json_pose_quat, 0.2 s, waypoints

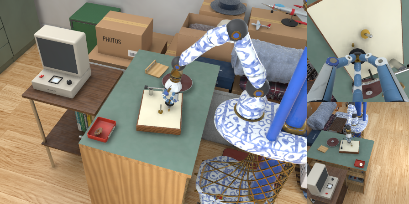R 483 50 945, 10 3 -99, 76 -64 5, 10, tips 0 -14 146, 12 6 146, -11 6 146. Base. Camera 227 1250 2070, 21 -70 -68, -95 -31 3
{"arm": {"position": [0.483, 0.050, 0.945], "rotation": [0.005, 0.905, 0.421, 0.051], "gripper": 0.010, "thumb": [0.000, -0.014, 0.146], "index": [0.012, 0.006, 0.146], "middle": [-0.011, 0.006, 0.146]}, "base": [0.000, 0.000, 0.000]}

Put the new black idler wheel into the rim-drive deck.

{"arm": {"position": [0.484, 0.050, 0.944], "gripper": 0.000, "thumb": [0.000, -0.006, 0.142], "index": [0.002, -0.001, 0.141], "middle": [-0.002, 0.000, 0.141]}}
